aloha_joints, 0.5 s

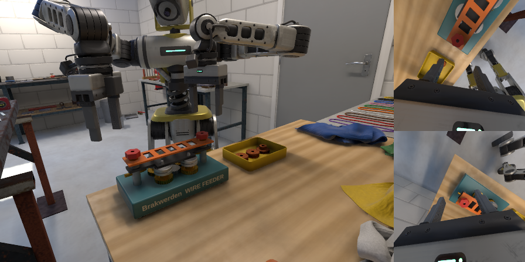R joints 114 21 -124 73 -61 75 145, 538 -145 182, 1 0 -100, -97 24 -1, 70. L joints 90 31 -82 107 92 -97 -142, 403 87 182, 1 0 -100, -62 -79 0, 70. Torso joints 395. Base. Camera 1008 40 327, -95 3 -32, 5 100 -5
[1.577, 0.546, -1.439, 1.874, 1.611, -1.696, -2.478, 0.64, 1.995, 0.373, -2.163, 1.276, -1.060, 1.305, 2.526, 0.64, 0.395, 0.000, 0.000, 0.000]

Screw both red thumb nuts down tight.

[1.625, 0.583, -1.423, 1.949, 1.680, -1.720, -2.430, 0.64, 2.036, 0.422, -2.161, 1.293, -1.052, 1.347, 2.493, 0.64, 0.395, 0.000, 0.000, 0.000]
